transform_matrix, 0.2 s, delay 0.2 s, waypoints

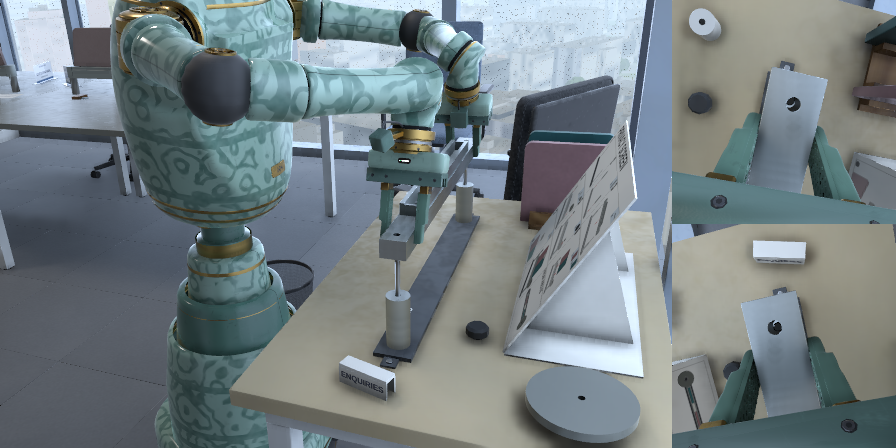R 500 -289 182, -1 -30 -95, -100 0 1, 40. L 500 177 180, 0 30 -95, 100 0 0, 40. Base. Camera 743 -1126 559, -35 85 -38, 93 37 -4
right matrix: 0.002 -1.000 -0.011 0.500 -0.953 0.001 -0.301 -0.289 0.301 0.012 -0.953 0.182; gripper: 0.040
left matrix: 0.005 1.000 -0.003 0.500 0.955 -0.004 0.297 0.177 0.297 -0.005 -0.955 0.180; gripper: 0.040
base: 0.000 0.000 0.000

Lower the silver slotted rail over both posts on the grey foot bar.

right matrix: 0.016 -1.000 -0.004 0.500 -0.956 -0.014 -0.293 -0.289 0.293 0.009 -0.956 0.173; gripper: 0.030
left matrix: -0.010 1.000 -0.004 0.500 0.954 0.011 0.300 0.178 0.300 -0.001 -0.954 0.172; gripper: 0.029
base: 0.000 0.000 0.001
